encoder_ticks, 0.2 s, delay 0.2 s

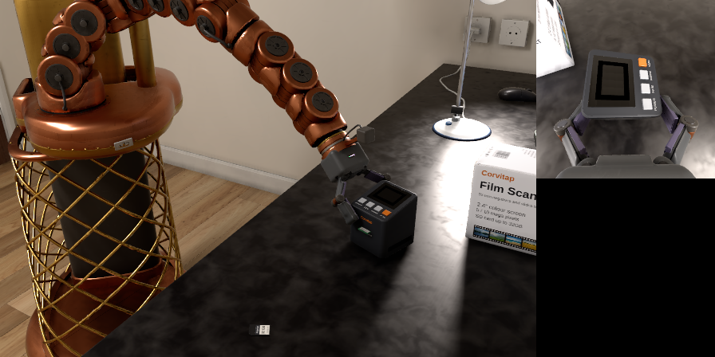R joints -83 22 25 14 90 -6 82, 619 569 56, 67 32 -67, 43 -90 0, 96. Torso joints 545. Camera 1463 210 601, -87 17 -46, 21 98 -4
1100,2298,2335,2204,3076,1974,2983,96,545

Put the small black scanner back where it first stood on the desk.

1031,2281,2389,2205,3004,1967,2985,96,545
